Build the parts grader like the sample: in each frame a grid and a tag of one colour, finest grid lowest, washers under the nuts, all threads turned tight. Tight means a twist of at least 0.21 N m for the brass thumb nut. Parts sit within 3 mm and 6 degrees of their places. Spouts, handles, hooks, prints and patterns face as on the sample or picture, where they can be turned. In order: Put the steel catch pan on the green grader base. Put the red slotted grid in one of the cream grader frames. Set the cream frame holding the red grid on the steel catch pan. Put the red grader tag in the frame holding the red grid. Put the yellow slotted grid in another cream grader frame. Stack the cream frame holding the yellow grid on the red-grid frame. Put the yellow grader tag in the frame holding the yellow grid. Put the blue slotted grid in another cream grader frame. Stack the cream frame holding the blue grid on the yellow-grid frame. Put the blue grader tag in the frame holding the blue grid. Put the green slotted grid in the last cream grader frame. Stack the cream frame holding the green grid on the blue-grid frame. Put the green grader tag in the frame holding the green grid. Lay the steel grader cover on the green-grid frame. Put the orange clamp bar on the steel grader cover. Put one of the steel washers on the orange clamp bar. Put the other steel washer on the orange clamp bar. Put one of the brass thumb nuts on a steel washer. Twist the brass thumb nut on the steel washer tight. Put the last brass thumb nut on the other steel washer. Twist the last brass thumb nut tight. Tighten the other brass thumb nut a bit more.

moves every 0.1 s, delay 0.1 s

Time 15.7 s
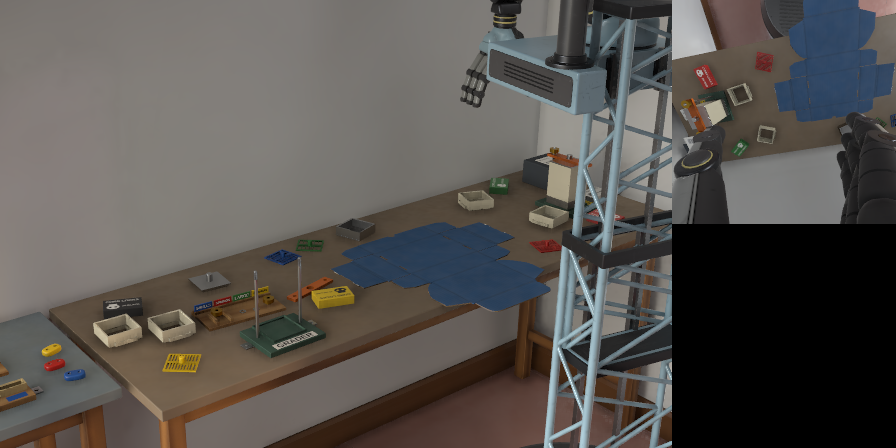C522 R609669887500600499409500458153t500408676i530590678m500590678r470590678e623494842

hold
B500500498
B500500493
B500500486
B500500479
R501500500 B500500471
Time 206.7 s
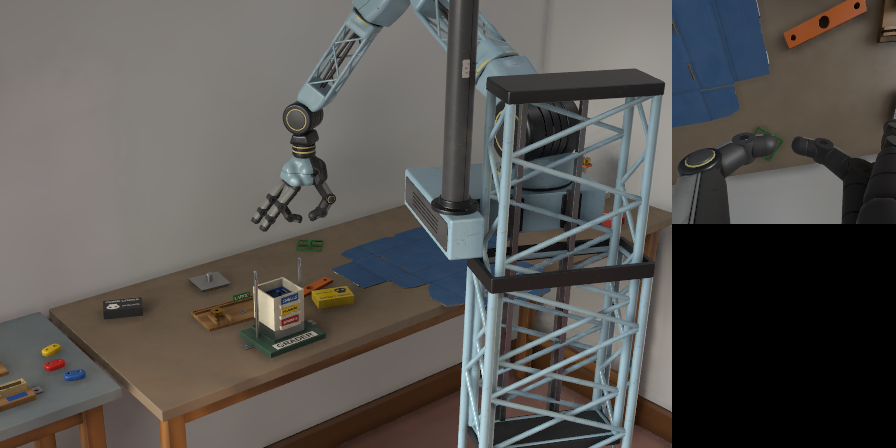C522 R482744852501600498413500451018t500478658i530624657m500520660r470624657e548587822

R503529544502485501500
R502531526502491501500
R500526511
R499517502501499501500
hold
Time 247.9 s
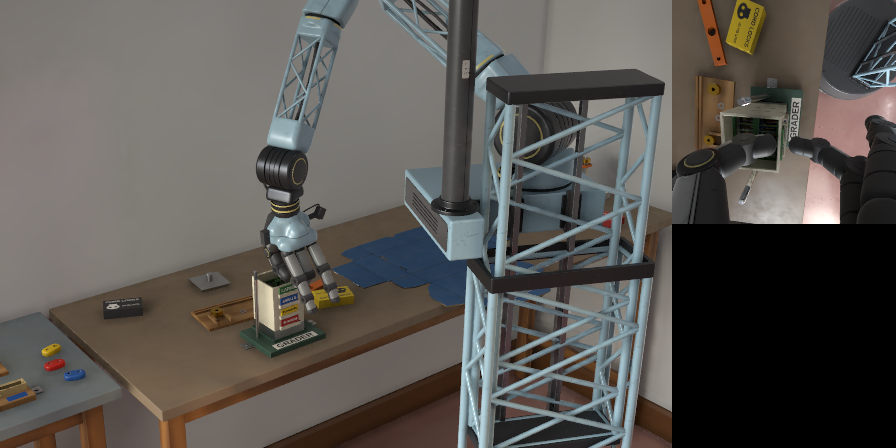C522 R478734735505599513563507423018t500476658i530615665m500517660r470613667e515567773

Rr500509492
Ri500505496r500506495
hold
Rr500502498
hold
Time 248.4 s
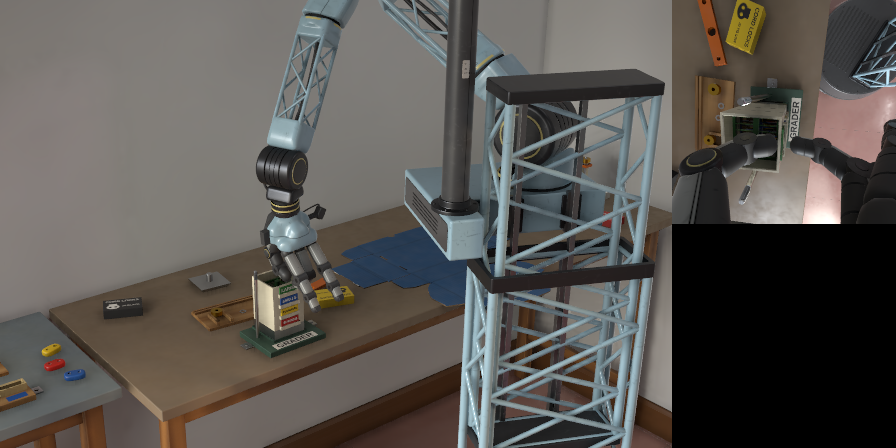C522 R478734735505599513563507423014t500480658i530625657m500517660r470625657e515567773

hold
Rr500504496
Rr500505496
R501500500
Rr500503497
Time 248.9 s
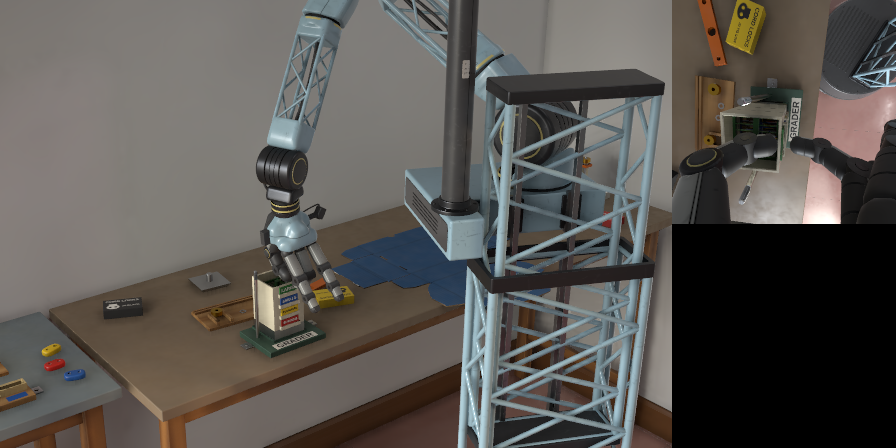C522 R478734735505599513563507423014t500480658i530625657m500517660r470622659e515567773

hold
hold
R500494500
R500488500
R501485500
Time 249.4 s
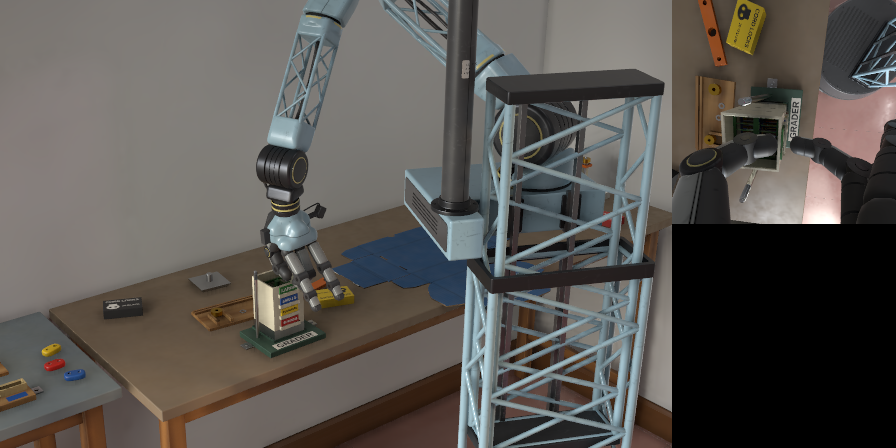C522 R478732735505599513563507423014t500480658i530625657m500517660r470625656e516565773

R501488499
R500493500
hold
hold
hold
R500490500t500497500m500503500
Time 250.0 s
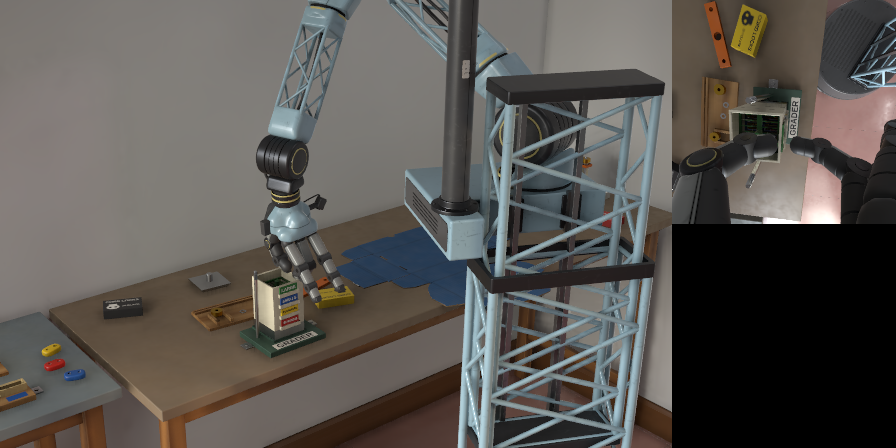C522 R478728735505599513563507423014t500480658i530625657m500517660r470625656e518563774

R499479501500501500500t500494500m500507500
R496470507500505500500t500494500
R490469515499509500500
R480475527498517501500
R472485538498524501500
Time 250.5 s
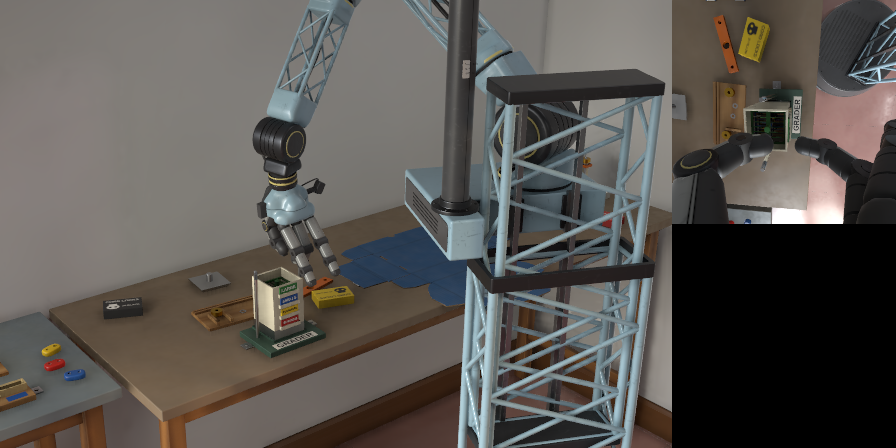C522 R476718738506599512558506419026t500475658i530625657m500524660r470625656e526557775

R466499546498530501500t500499500
R462510550498533501500
R461516552498534502500
R461518552499534503500
R462518551500534504500e489527519
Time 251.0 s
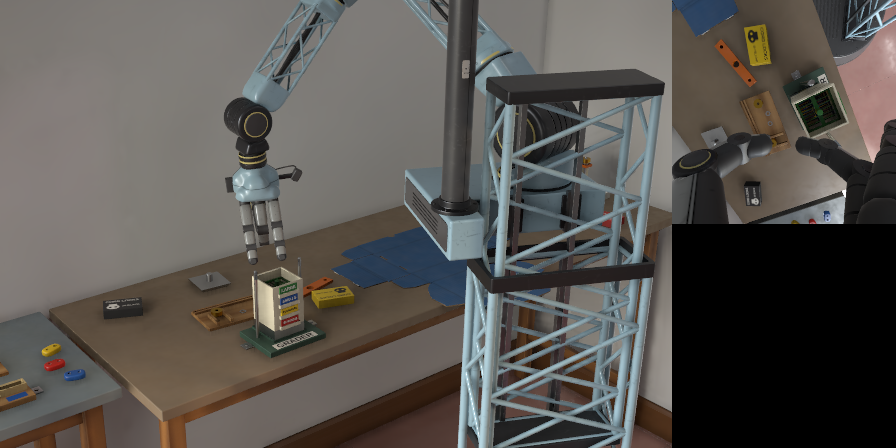C522 R459718760508600504510503401028t500473658i530625657m500524661r470625656e527563786

R462519551500533504500e488528518
R462519551500533504500
R462520551500533504500
R463522548501532503500
R465525547501531503500
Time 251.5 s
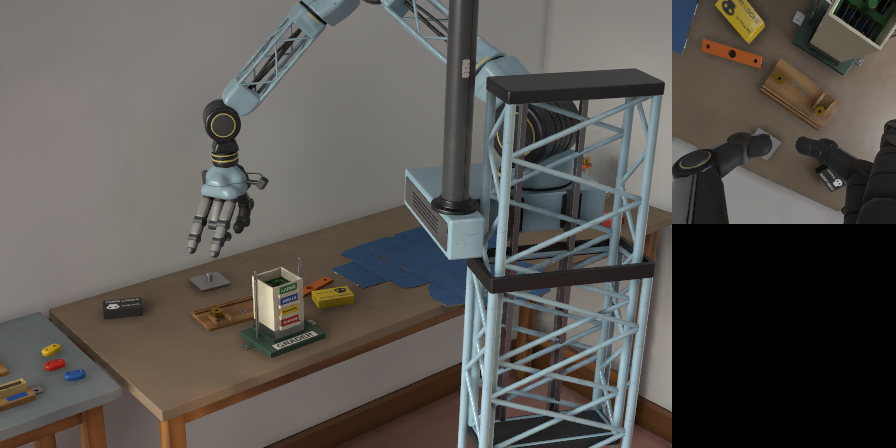C522 R439728786505600499452502412028t500473658i530625657m500524661r470625656e520578794

R468531542502528503500
R472536537502524503500
R479542526502518503500
R486544517501512503500
R493536507501505502500
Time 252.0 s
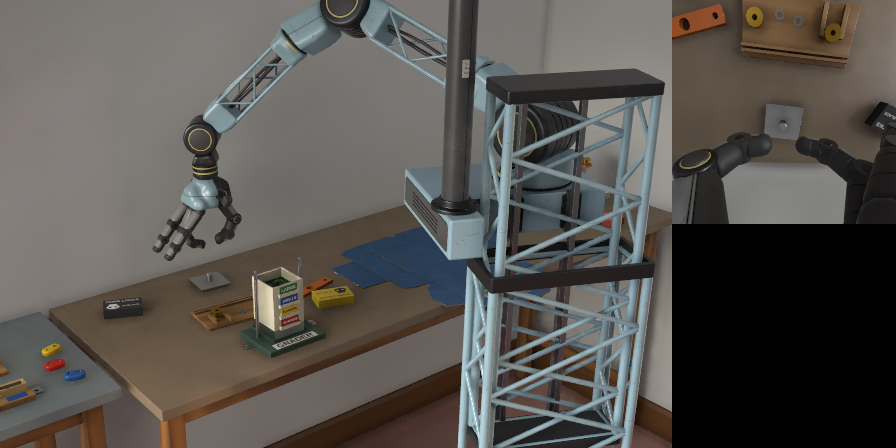C522 R424744806502600499418501443028t500473658i530625657m500524661r470625656e510598797

R498525502
R500512499
hold
hold
hold
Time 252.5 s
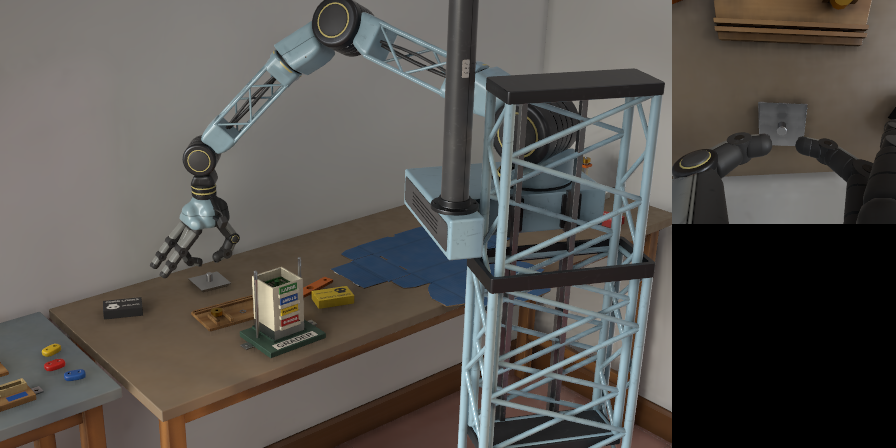C522 R422755808500600500415500447028t500473658i530625657m500524661r470625656e507607798

R500500500
R500504501
R500511502500501500500
R500518502
R500523501
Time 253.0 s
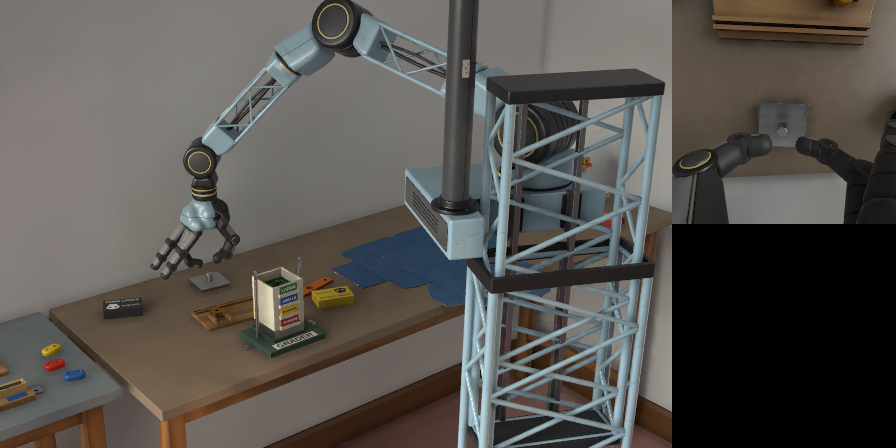C522 R422757808500600500415500447028t500473658i530625657m500524661r470625656e506608798

R500521500
R501516500
R500509500
hold
hold
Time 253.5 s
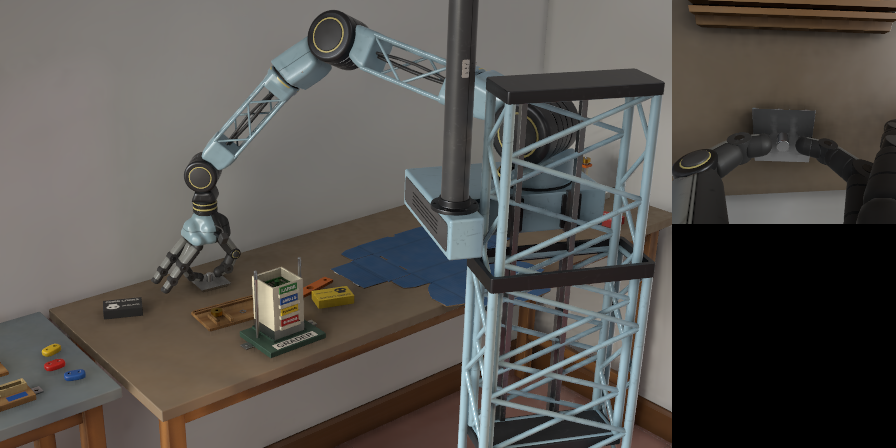C522 R422766808500600500415500448028t500473658i530625657m500524661r470625656e504615798

hold
Rt500502500m500498500
Rt500505500m500494500
Rt500505500
Rt500504500m500494500
Rt500503500m500494500
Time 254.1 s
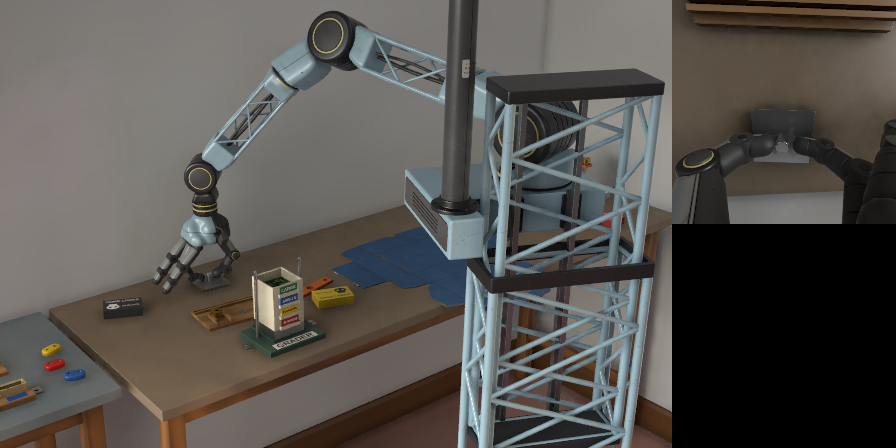C522 R422766808500600500415500448019t500477658i530625657m500519661r470625656e504615798

Rt500503500m500494500
Rt500498500m500494500
Rt500500499m500497498r500499501
Rt500504497i500496503m500494495r500494505
Rt500508496i500493506m500491494r500493506
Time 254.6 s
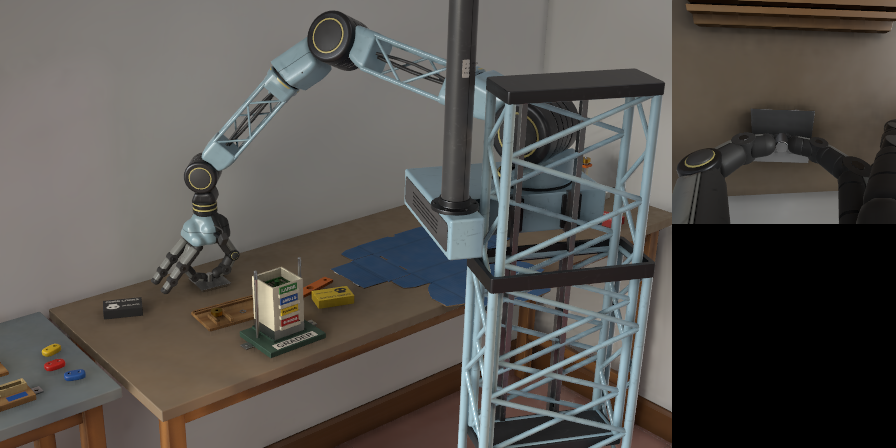C522 R422766808500600500415500448013t500477658i530625657m500514661r470625657e504615798

Ri500493506m500491494r500492506
Rt500508497i500492506m500489495r500492506
Ri500492506r500492506
Ri500492506r500492505
Ri500492505m500489494r500492505
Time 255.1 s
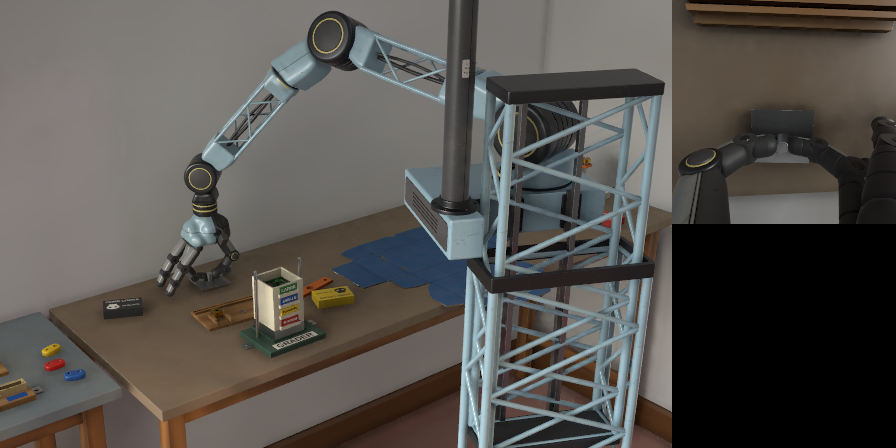C522 R422767808500600500415500448011t500480657i530614666m500514660r470613666e504615798

R501498500i500492505r500492505
R501490499i500493504r500492505
R502480498500501500500i500493504r500492505
R507468490500506500500r500492504
R514462481500512500500e509457490
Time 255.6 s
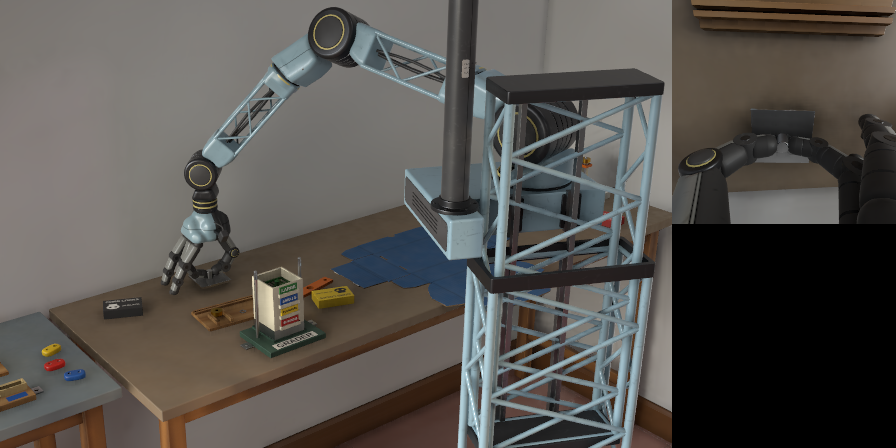C522 R423762808500600500414500449011t500480657i530602673m500514660r470600674e505608797

R522461469500520500500i500497501e509449482
R528464461500525500500
R532466456500528499500i500497501r500498501
R533468454499529499500i500497501
R533469454499530499500
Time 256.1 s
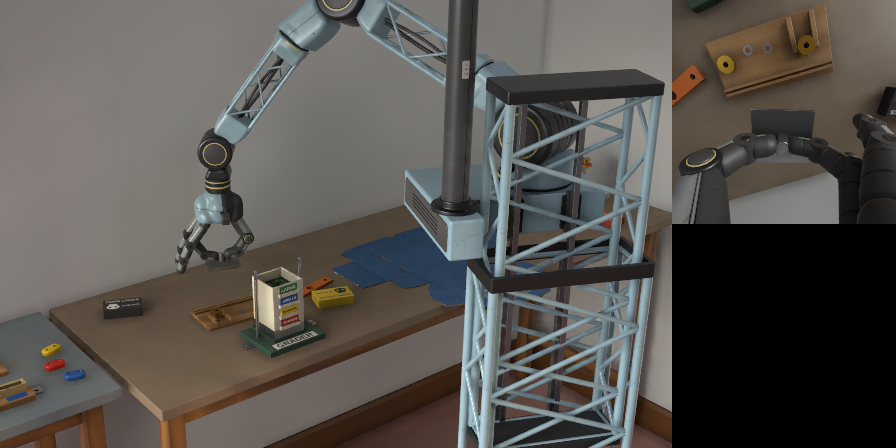C522 R434745792499600501402499480011t500480657i530597675m500514660r470596676e509586787

R534470454499530499500
R533469453499529499500
R533469453499529499500
R533469454499529499500
R533470454499529499500
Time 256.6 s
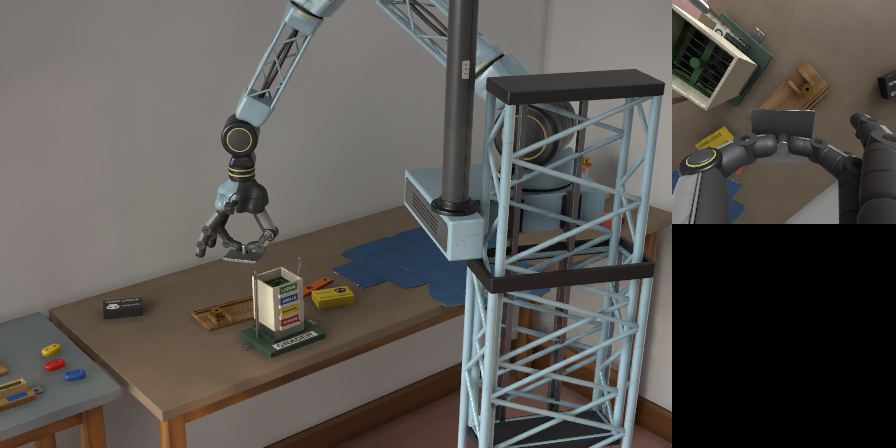C522 R452728767499600500407499537011t500480657i530595676m500514660r470594677e516559761

R533471455499528499500
R530474458499527500500
R526484465500523500500
R520497472500518499500
R512513482499511499500
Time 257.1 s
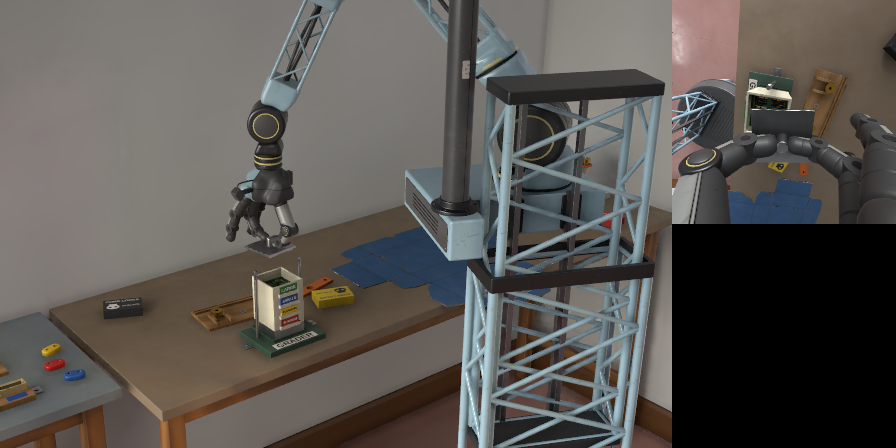C522 R468716747499600500433499575011t500480657i530595676m500514660r470594677e524545742

R506524491499505499500
R502525497
R500520499
R500510500
hold
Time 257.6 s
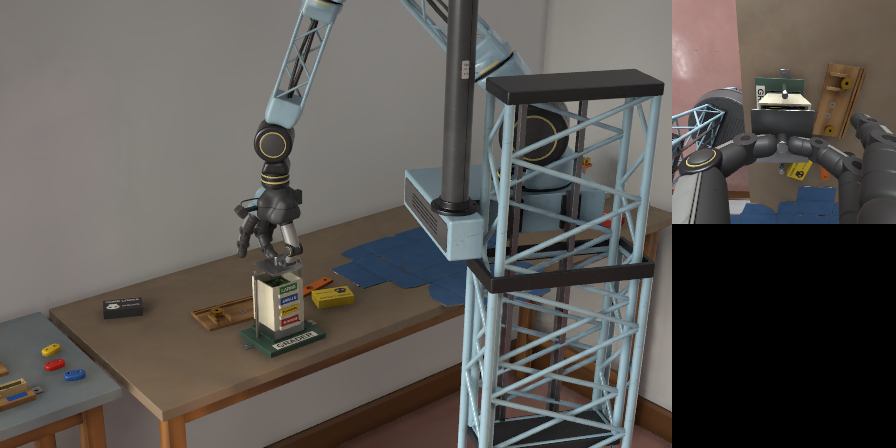C522 R470726743500600500439500579011t500480657i530595676m500514660r470594677e518550741

R500499500
R500499500
R500500500
R499505501
R499510501501501501500
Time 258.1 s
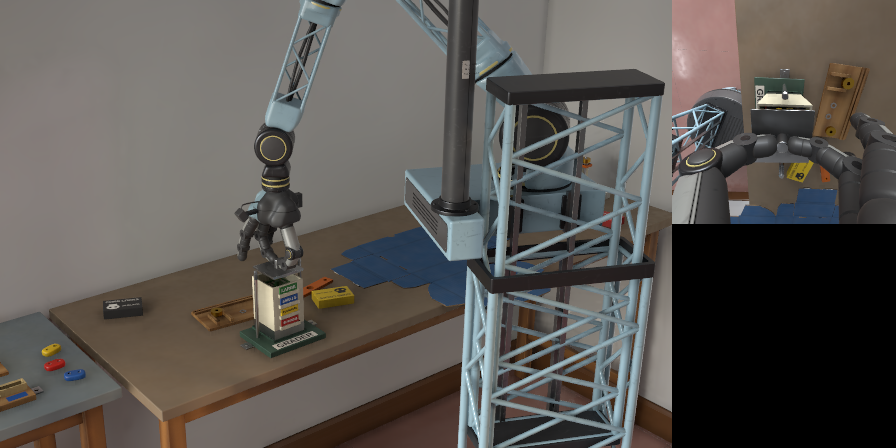C522 R470727743500600500439500579011t500480657i530595676m500514660r470594677e517552741

R499512501
R501510500
R501506501
R502504501
hold
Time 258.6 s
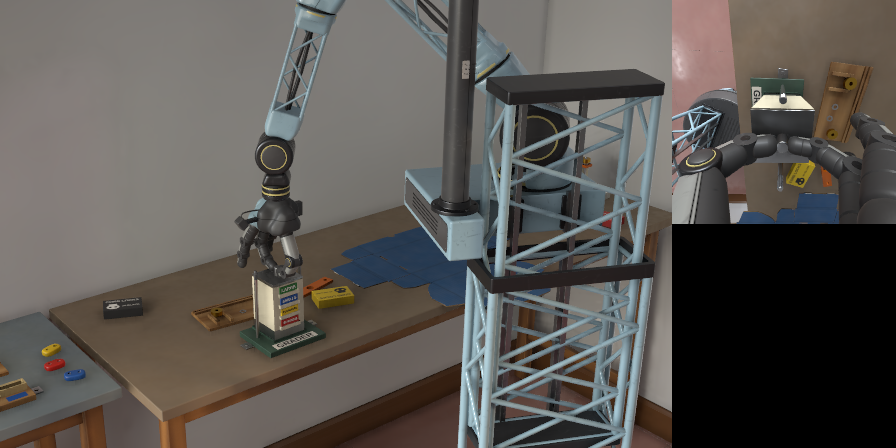C522 R469731743499600501440499580011t500480657i530595676m500514660r470594677e514554740

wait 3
R500501500t500503498m500494497
Rt500499500m500499500
Rm500501500
hold
Rt500499500m500501500
R501500500m500501500
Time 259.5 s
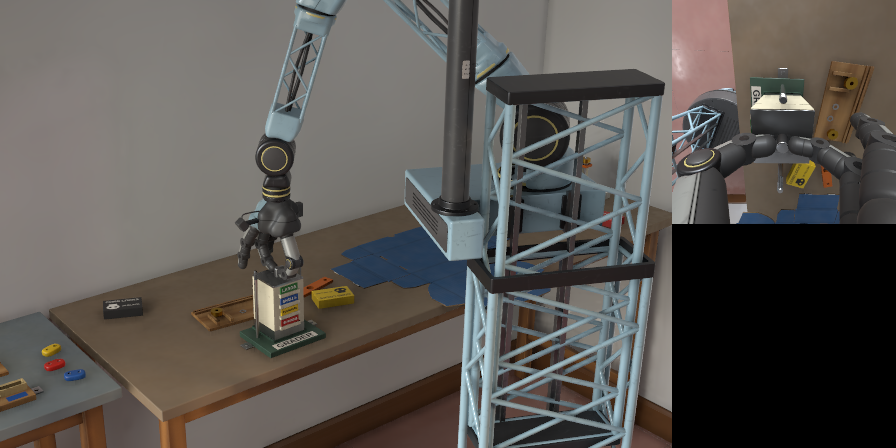C522 R470732743499600501440499580014t500479657i530595676m500515660r470594677e513555740

Rt500495500i500502499m500505500r500502499
Rt500493501i500515492m500508500r500516491
Rt500496501i500517491r500523487
Rt500499500i500516490m500503500r500522486
Rt500502500i500515489r500514490
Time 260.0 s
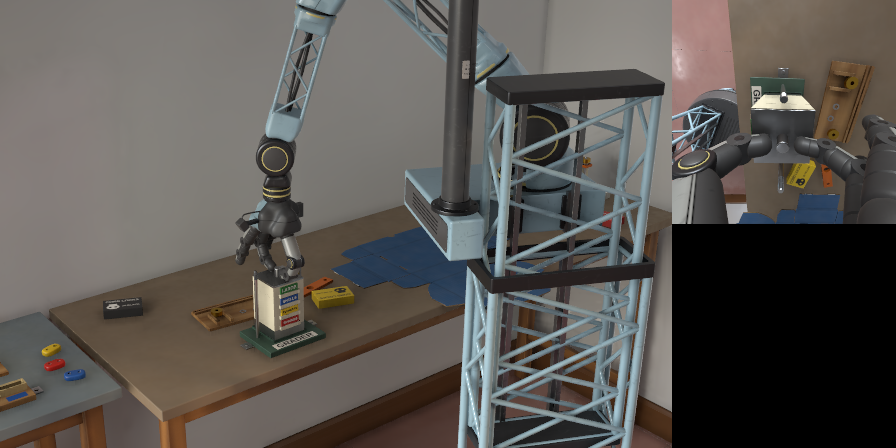C522 R470732743499600501440499580027t500473658i530611667m500523660r470617664e513555740

Ri500512490
Ri500509493r500505496
Rr500505496
hold
hold
R500491500r500502498
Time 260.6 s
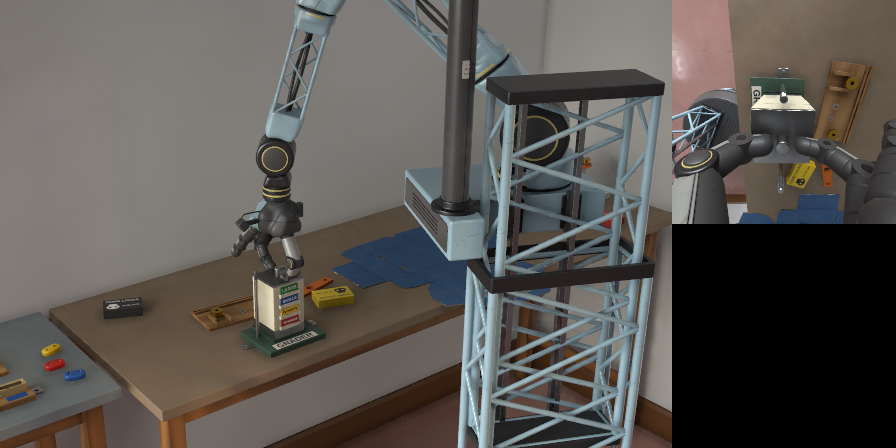C522 R470732743499600501440499580025t500475658i530624657m500523660r470623659e513555740

R500483500
R500479500
R501482500
R500489500
hold
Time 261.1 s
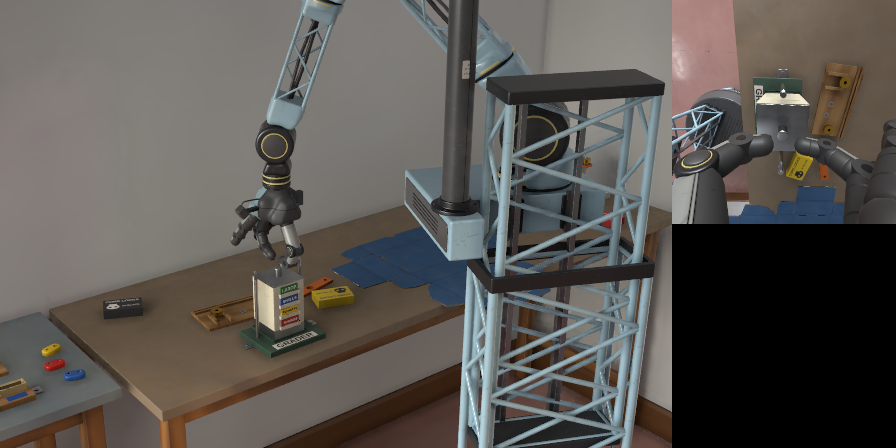C522 R470724743499600501440499580025t500475658i530624657m500523660r470623659e519549740

hold
hold
R501491500t500496500m500503500
R501480501500501500500t500493500m500507500
R503471505500505500500t500490501m500510500
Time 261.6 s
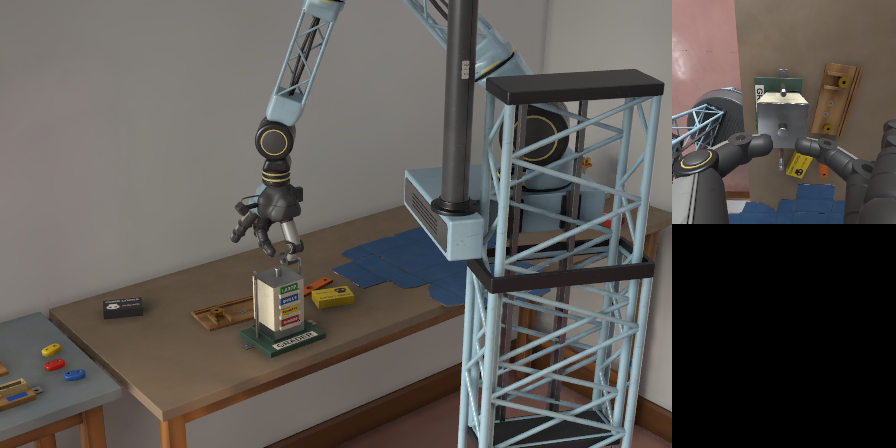C522 R470722744499600501440499580028t500474658i530624657m500524660r470623659e520549740

R506470509501510500500t500489503m500511503
R509476517501518500500t500488508m500511508
R512485524501526500500t500489512m500509512
R516498533501534500500t500488515m500506512
R519508538501539500500t500491510m500508509
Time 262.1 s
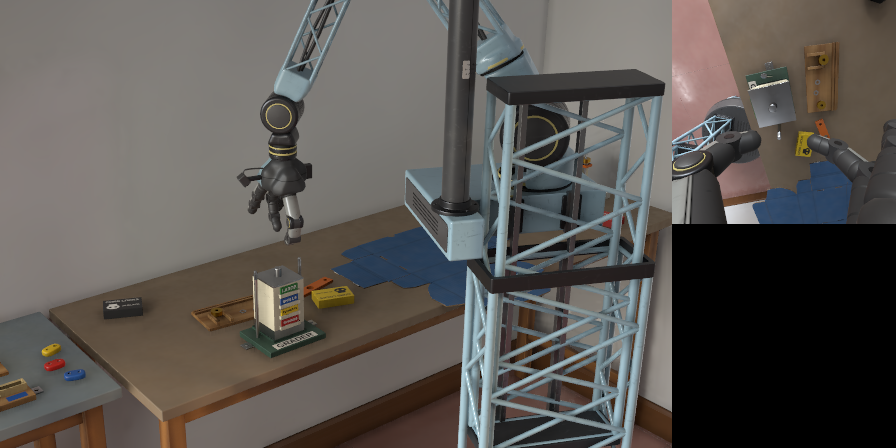C522 R474711752499600502466497594061t500457668i530624657m500541671r470623659e530541738

R521516539502542500500t500494505m500506505
R520519540502543500500
R520521540502543500500
R520522541502542499500
R520522541502542499500
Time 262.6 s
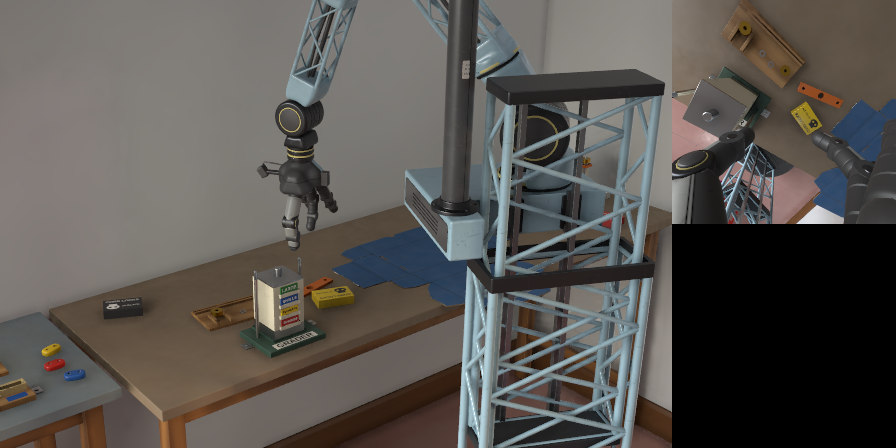C522 R485720774503600505546495588077t500448676i530624657m500548678r470623659e523546742

R520522540502542498500
R520524540502542498500e479522518
R519528539502541498500
R517535537501537499500
R516541531501532499500
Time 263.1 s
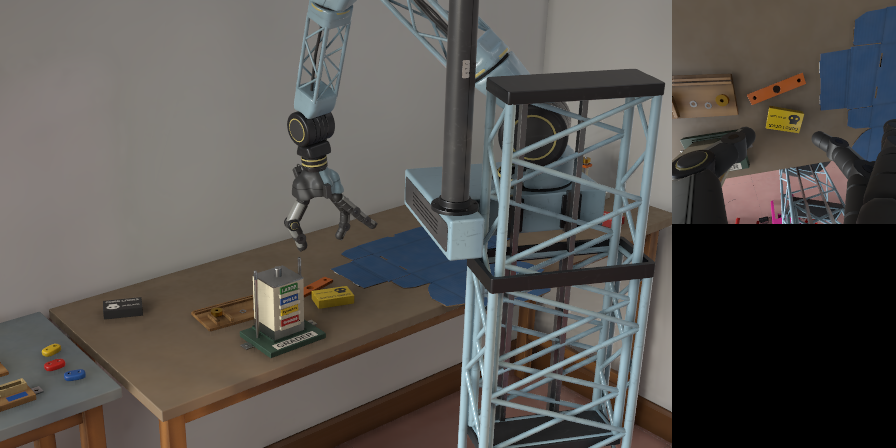C522 R494732792508600503591491540076t500449676i530624657m500548678r470623659e515555749

R512544523501523499500
R507543514501515499500
R503534506500507500500
R501523502
R501511500
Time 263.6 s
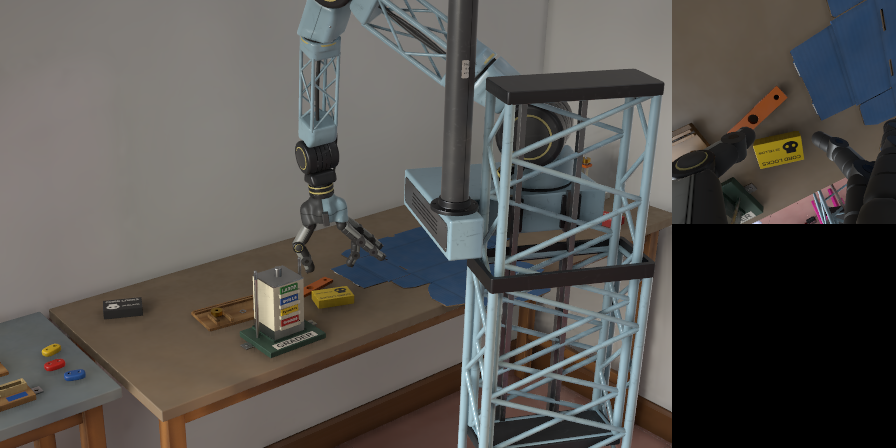C522 R498753801511599501599489510076t500449676i530624657m500548678r470623659e504575764

hold
hold
hold
R500506500
R500514500501500500500
R500520501
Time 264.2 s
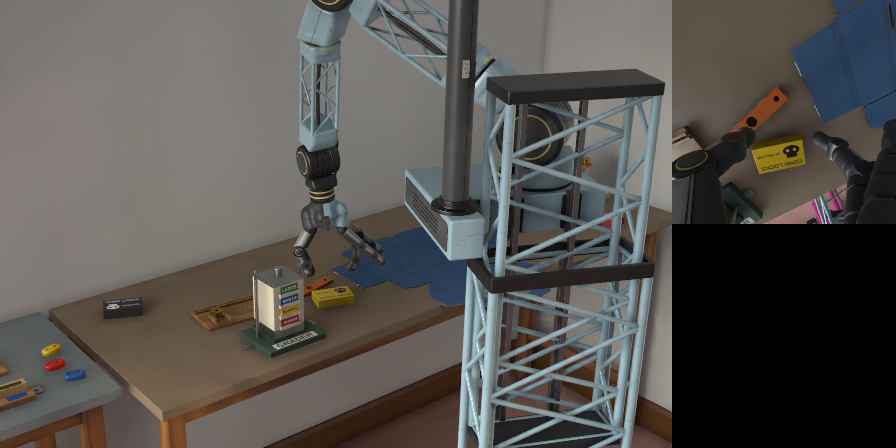C522 R498756801510599501599490511076t500449676i530624657m500548678r470623659e503577766

R500521500
R500517500
R501512500
Rt500499501
hold
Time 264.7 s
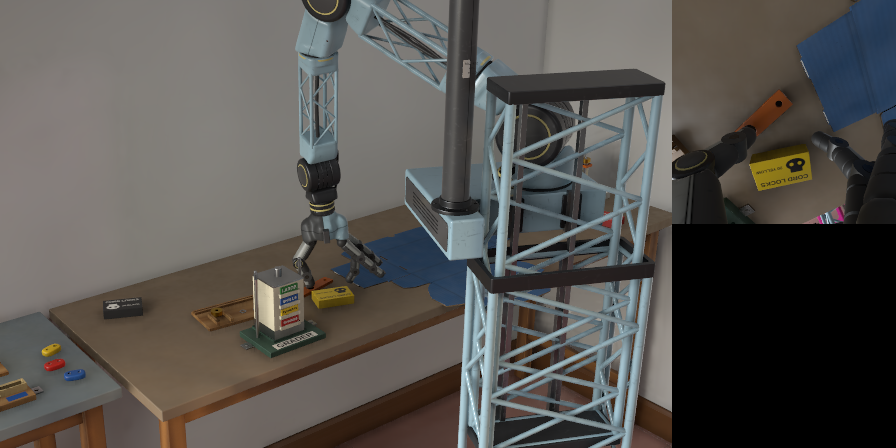C522 R498762801508600502599492511075t500451675i530624657m500548678r470623659e502581771

hold
R502497500t500498502
R502486500
R500478500
R500477499
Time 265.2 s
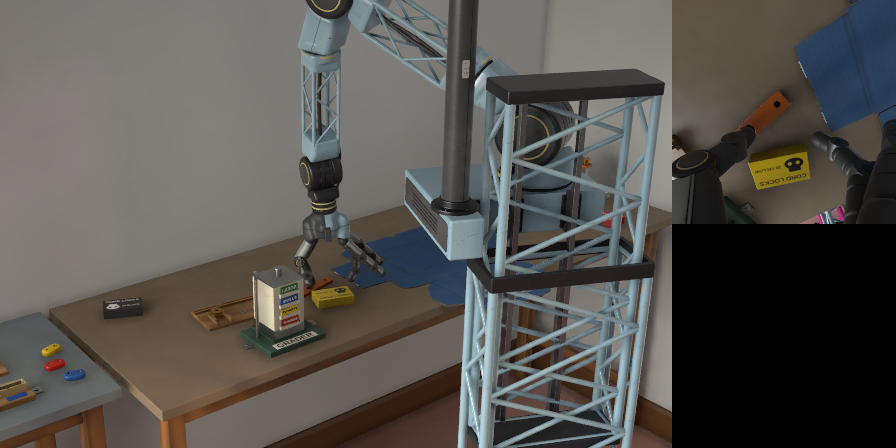C522 R498760801509600501599491511076t500449676i530624657m500548678r470623659e503580770

R500486499500499499500t500501499
R501495501
hold
hold
R500496503500493500500
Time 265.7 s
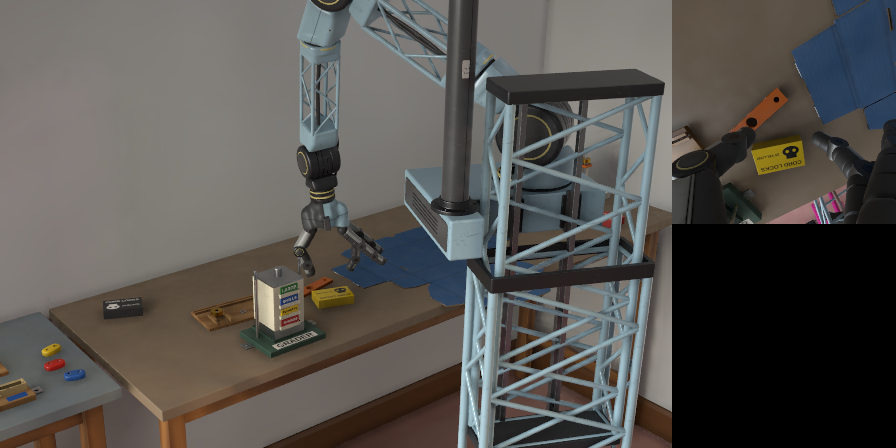C522 R498754801510599502599490511076t500450676i530624657m500548678r470623659e503575765

R499492506500485500500
R498488511500476500500
R498487513500470500500
R498493513500471500500
R499501510500478500500
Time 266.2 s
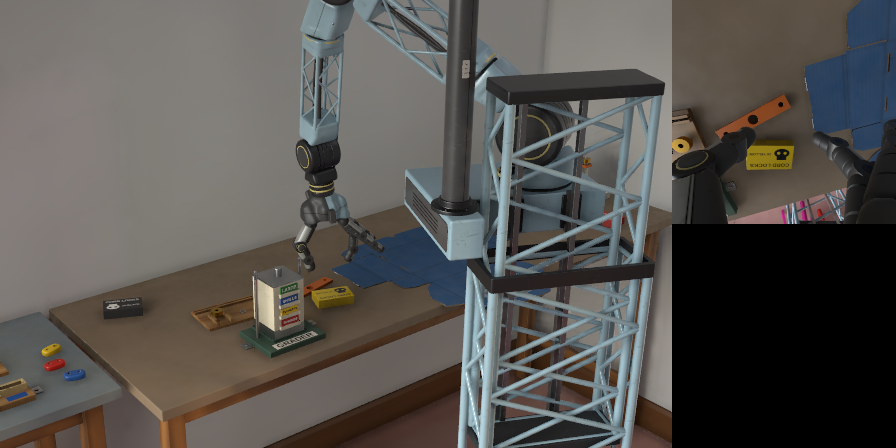C522 R497750805509599504591490541076t500450676i530624657m500548678r470623659e507572766

R499509505500488500500
R500512502500495500500
R501509500
hold
R500500500
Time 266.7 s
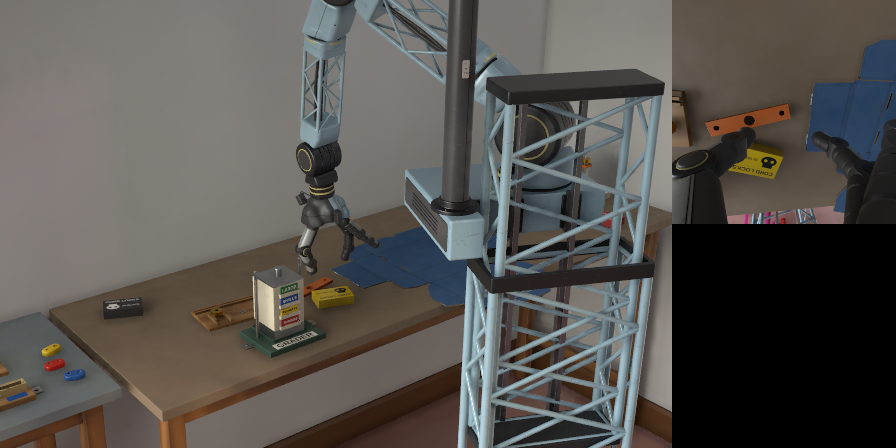C522 R497753807508599506580490560076t500450676i530624657m500548678r470623659e507574770

hold
hold
R500500500
R500503500
R499510500
R498517500
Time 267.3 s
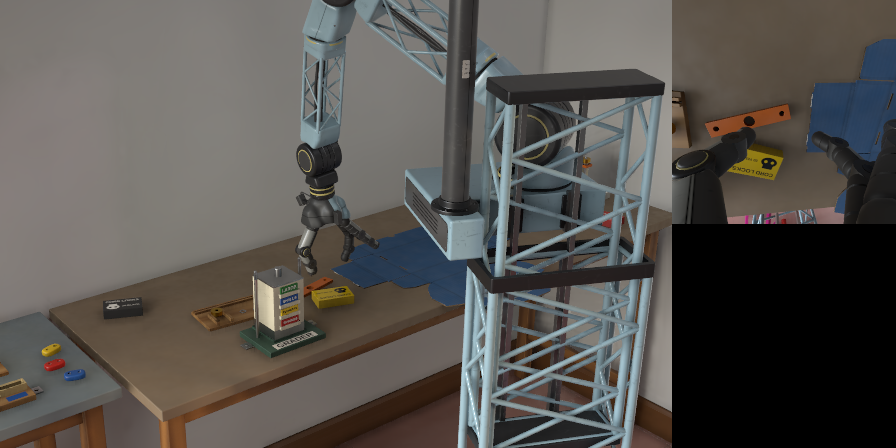C522 R497754807508599506580490559076t500450676i530624657m500548678r470623659e506576771

R498520500
R500519500
R500514500
R501509500501500500500
R500503500
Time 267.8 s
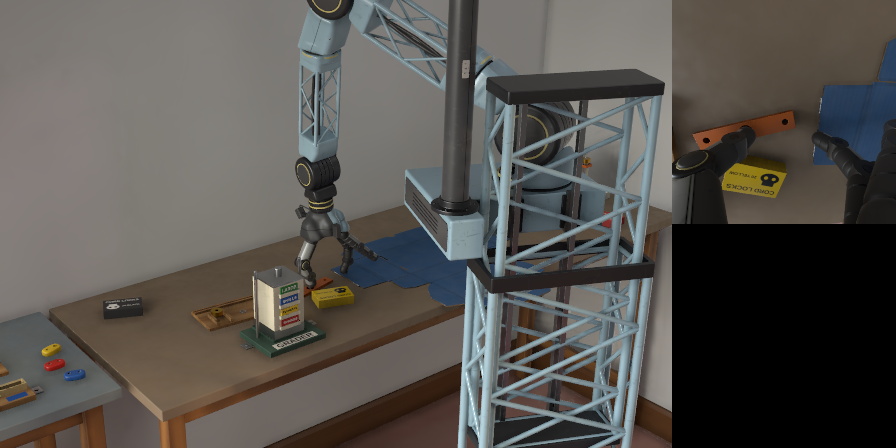C522 R496763807508599506580490559076t500450676i530624657m500548678r470623659e503582774

hold
hold
R500501509
R498500516t500499501
R498499518
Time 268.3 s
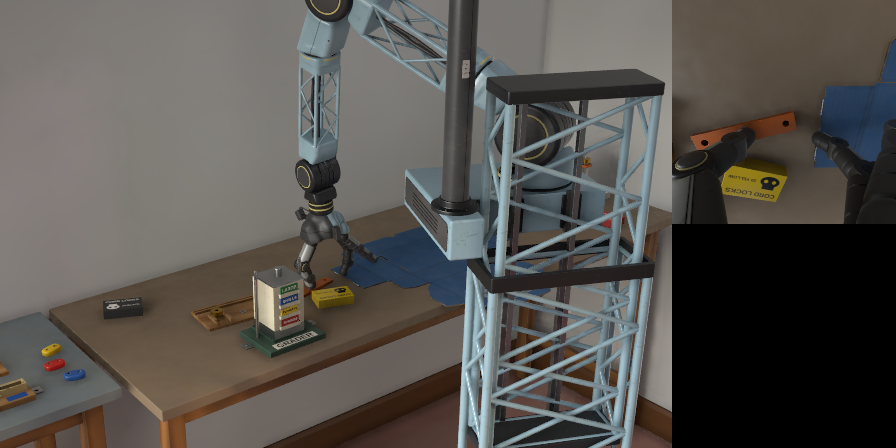C522 R496763809508599507580489559076t500449675i530624657m500548678r470623659e503583775

R498497513
R499492507
R500488502t500501500
R500490499
hold
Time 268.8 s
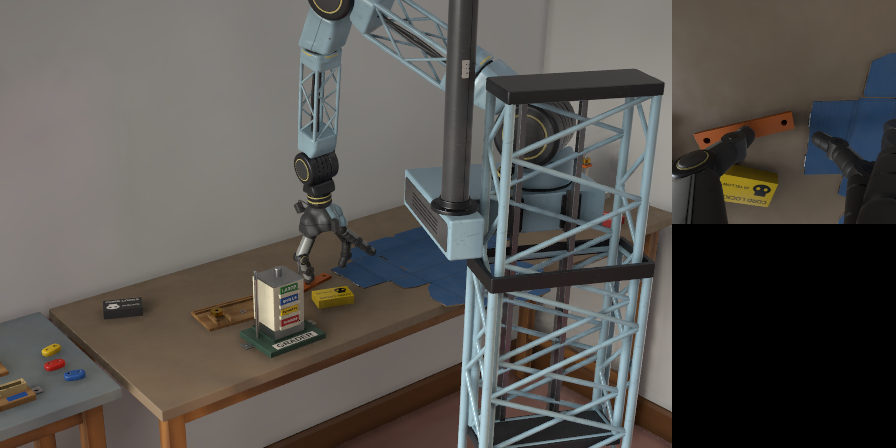C522 R495760814508599507580489559077t500448676i530624657m500548678r470623659e505581775

hold
R500500501
hold
hold
R500492499500497500500t500503498m500497498r500502498
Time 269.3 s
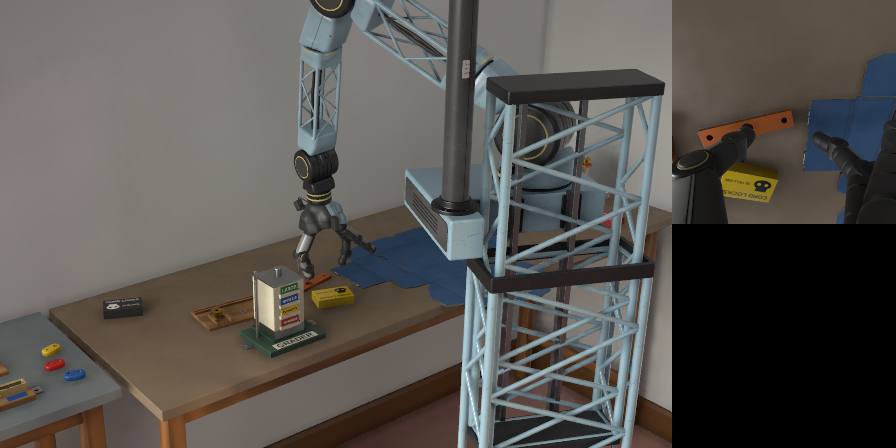C522 R495759814508599507580489559076t500449676i530624657m500548678r470623659e505581775

R499485498500492500500t500507493m500493493
R497481497499483500500t500509488m500490488
R496484496499474500500t500510485m500490485
R494488495499466500500t500510488m500491490
R492491493499460501500t500508496m500500501
